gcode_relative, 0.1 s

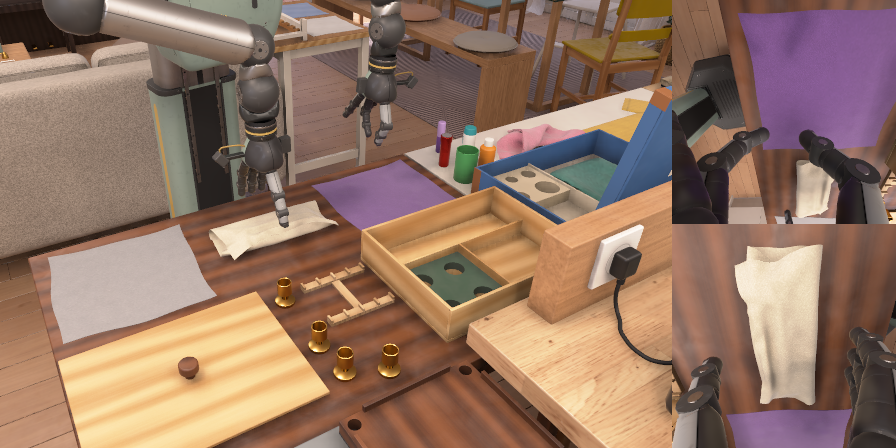R 480 -149 876, 1 0 -100, -99 13 -1, 126, tips 0 -75 145, 23 74 146, 0 74 147, -23 74 147. L 452 160 925, -2 -9 -100, 97 -26 0, 30, tips 0 25 144, 23 -102 129, 0 -23 147, -23 -102 129. Base. Camera 1373 -689 1505, -65 52 -55, 63 78 0

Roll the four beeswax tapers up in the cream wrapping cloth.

T1 G91 G1 X-8.4 Y-7.6 Z0.3 A0.0 B-0.1 C-0.4 S125.7
T2 G91 G1 X0.4 Y-0.2 Z-0.2
M100 (base) 6.1 3.6 0.4
